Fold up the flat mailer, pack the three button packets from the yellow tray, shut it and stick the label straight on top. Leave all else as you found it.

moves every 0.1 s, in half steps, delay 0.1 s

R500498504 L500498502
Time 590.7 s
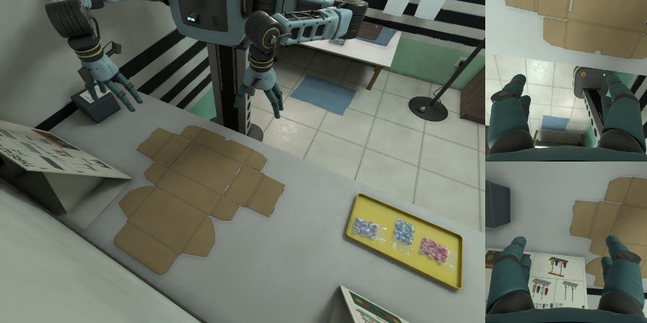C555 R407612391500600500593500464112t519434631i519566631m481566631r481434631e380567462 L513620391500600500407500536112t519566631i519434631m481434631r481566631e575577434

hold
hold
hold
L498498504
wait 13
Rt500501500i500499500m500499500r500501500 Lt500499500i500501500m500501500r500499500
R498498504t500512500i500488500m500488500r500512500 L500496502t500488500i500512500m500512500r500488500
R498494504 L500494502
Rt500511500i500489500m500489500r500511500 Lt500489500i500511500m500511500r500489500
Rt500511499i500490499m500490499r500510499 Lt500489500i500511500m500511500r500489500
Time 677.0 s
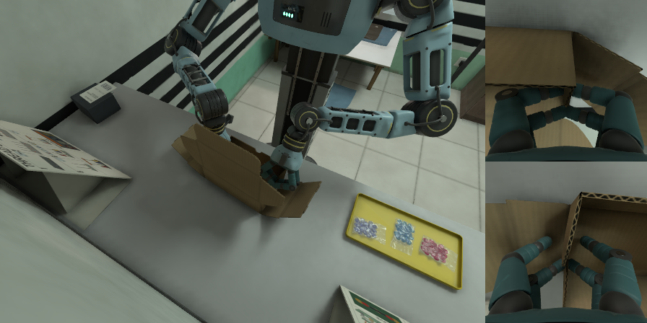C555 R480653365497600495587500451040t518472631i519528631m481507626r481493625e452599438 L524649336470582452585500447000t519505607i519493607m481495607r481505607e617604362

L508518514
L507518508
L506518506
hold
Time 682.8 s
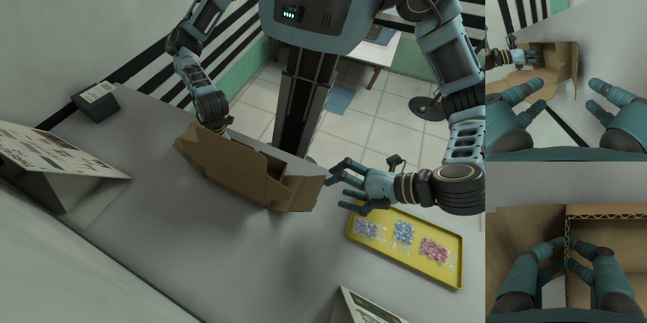C555 R480654365497600495587500451000t518494630i519506630m481507627r481493627e453600438 L557622320435566538557575466059t519538620i519462620m481462620r481537620e636593362

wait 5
L496500502
L495500503
hold
hold
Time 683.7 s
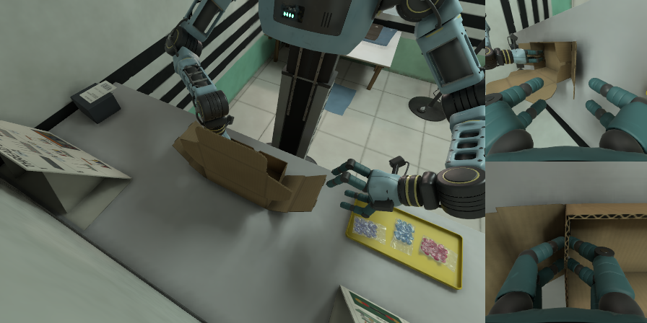C555 R480654365497600495587500451000t518494630i519506630m481507627r481493627e453600438 L557622320435566538557575466059t519538620i519462620m481462620r481537620e636593362

hold
hold
L501520502501500502500
L502544504502498504500
L504570503503498505500
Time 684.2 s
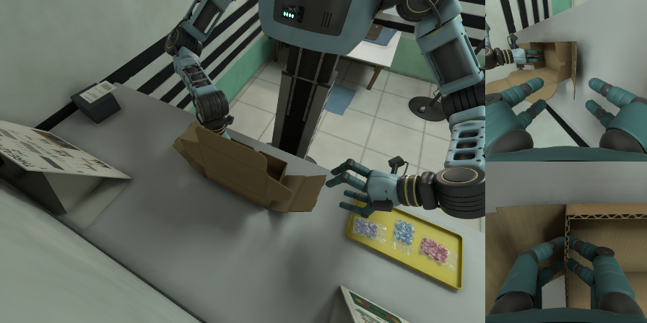C555 R480654365497600495587500451000t518494630i519506630m481507627r481493627e453600438 L557623320435566538556576467059t519538620i519462620m481462620r481537620e636594362

L505584504503498505500
L506592503503498505500
L507594505503498505500
L506590503503498505500
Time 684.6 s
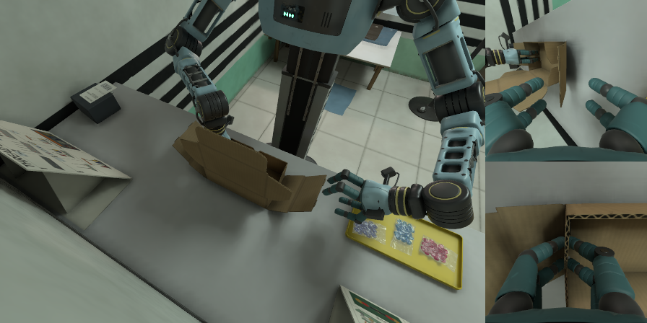C555 R480654365497600495587500451000t518494630i519506630m481507627r481493627e453600438 L558634320433563539554578468059t519538620i519462620m481462620r481537620e635597364

L501580506503498505500
L486554512
L469530522e489510504
L454510529
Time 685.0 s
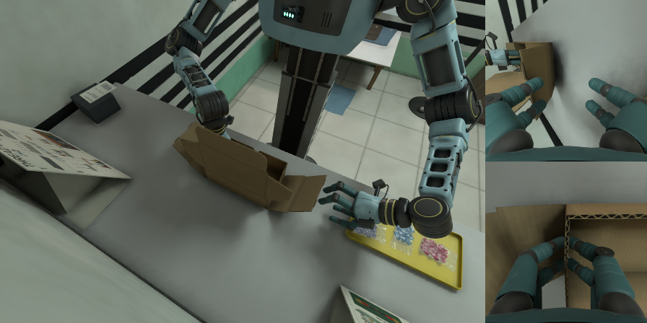C555 R480654365497600495587500451000t518494630i519506630m481507627r481493627e453599438 L558647321430560539552580471059t519538620i519462620m481462620r481537620e631601366

L446500534
L439498535
Rt500519489m500480489 L438496536
L436494537501500502500
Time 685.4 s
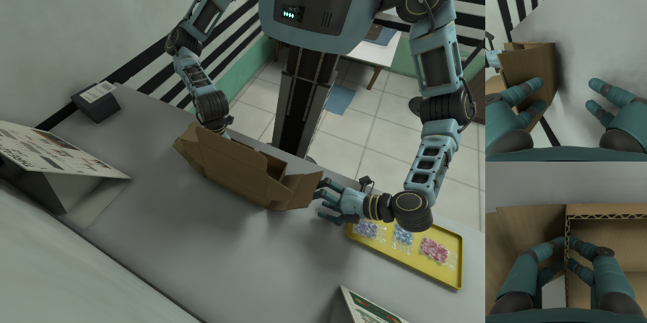C555 R480654365497600495587500451000t518494630i519506630m481507627r481493627e453599438 L551648325430560539552580470059t519538620i519462620m481462620r481537620e630602367

L436490537502500504500
L438488536503500505500
L442484536503500505500
L446480534
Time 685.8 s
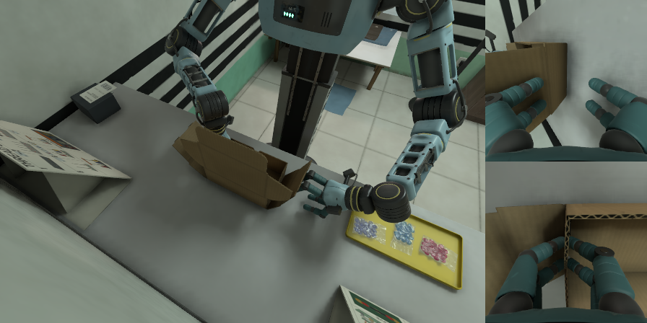C555 R480654365497600495587500451000t518493630i519506630m481507627r481493627e453599438 L540647331429559540551581471059t519538620i519462620m481462620r481537620e626605368

L449478532m500499500
L450476529
L454476528499500498500
L455478527495500496500
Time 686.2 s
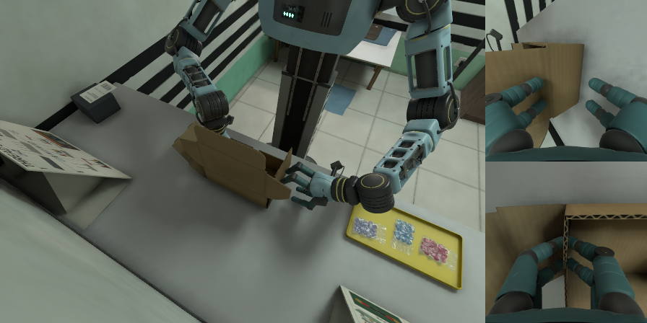C555 R480654365497600495587500451000t518493630i519506630m481507627r481493627e453599438 L533644335429558540550582472059t519538620i519462620m481463620r481537620e625606369

L457480526493500492500
L457488526490500485500i500499500m500498500
L457492526488500477500m500497500
R499506503 L461496524485500472500i500498501
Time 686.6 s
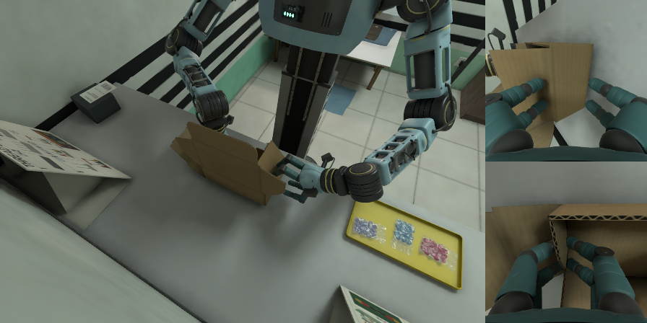C555 R480654365497600495587500451000t518493630i519506630m481506627r481493627e453599438 L526641339431562538554578469058t519538620i519464619m481463620r481537620e622606367

L468498517485500472500i500497501
L479498511487500480500
L489500508m500500501
Li500498501m500501500
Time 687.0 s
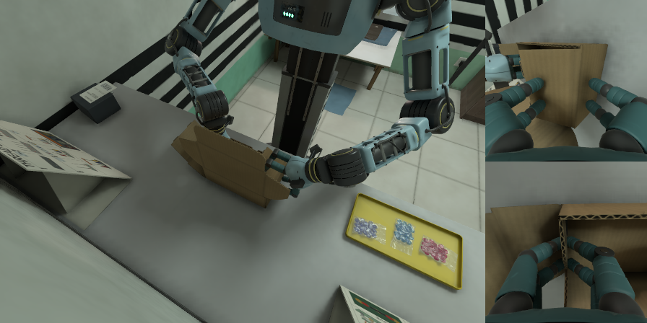C555 R480654365497600495587500451000t518493630i519506630m481507628r481493627e453599438 L522641341440572534563569464059t519538620i519462620m481461620r481537620e619605365

L497500504499500498500m500501500
hold
hold
L498506505492500486500t500493494i500508495m500508494r500492494
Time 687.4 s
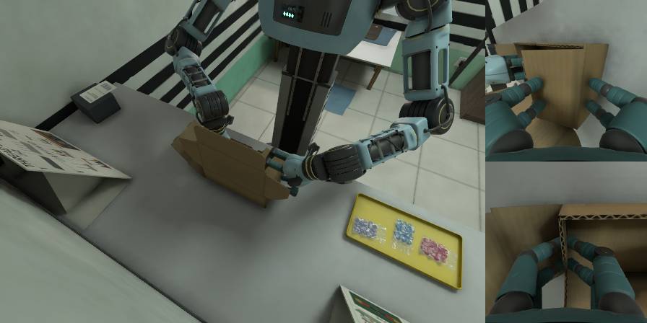C555 R480654365497600495587500451000t518493630i519506630m481507628r481493627e453599438 L521641342441574533564567463061t519538620i519461620m481462620r481537620e618605364

L499512507484500470500i500508494
L498518508477500458500t500493494i500509494m500508494r500493494
L497520506472500454500t500495496i500507495m500505496r500495496
L497522504471500452500t500496496i500505495m500504496r500496496
